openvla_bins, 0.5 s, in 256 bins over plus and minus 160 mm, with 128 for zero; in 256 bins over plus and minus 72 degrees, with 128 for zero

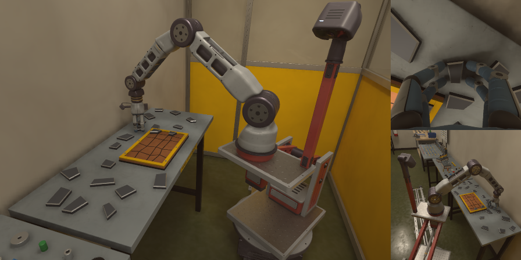R -306 -14 1249, -2 90 43, -20 -43 88, 40, tips 18 -28 147, 18 28 146, -18 28 146, -18 -28 146. Base. Camera 546, 2 -90 -43

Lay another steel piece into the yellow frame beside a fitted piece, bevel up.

128 130 129 128 128 128 37 128 138 128 128 118 128 128 118 128 128 137 128 128 128 128
